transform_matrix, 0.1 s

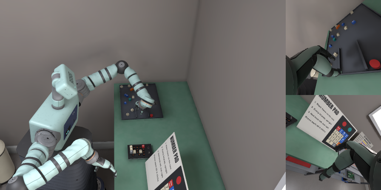R 420 -282 224, 0 0 -100, 100 0 0, 81, tips 13 -10 103, 18 89 104, 3 90 105. L 449 354 60, -4 3 -100, 73 -68 -5, 21, tips 13 -16 105, 12 -63 106, 5 -36 62. Camera 722 -985 1331, -14 76 -63, 98 21 3
right matrix: -0.001 1.000 -0.003 0.420 1.000 0.001 0.000 -0.282 0.000 -0.003 -1.000 0.224; gripper: 0.081; thumb: 0.013 -0.010 0.103; index: 0.018 0.089 0.104; middle: 0.003 0.090 0.105
left matrix: 0.679 0.733 -0.036 0.449 0.734 -0.679 0.030 0.354 -0.002 -0.047 -0.999 0.060; gripper: 0.021; thumb: 0.013 -0.016 0.105; index: 0.012 -0.063 0.106; middle: 0.005 -0.036 0.062

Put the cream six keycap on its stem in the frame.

right matrix: 0.001 1.000 -0.003 0.420 1.000 -0.001 0.000 -0.282 0.000 -0.003 -1.000 0.224
left matrix: 0.811 0.583 -0.035 0.441 0.585 -0.810 0.045 0.413 -0.002 -0.057 -0.998 0.059; index: 0.012 -0.062 0.106
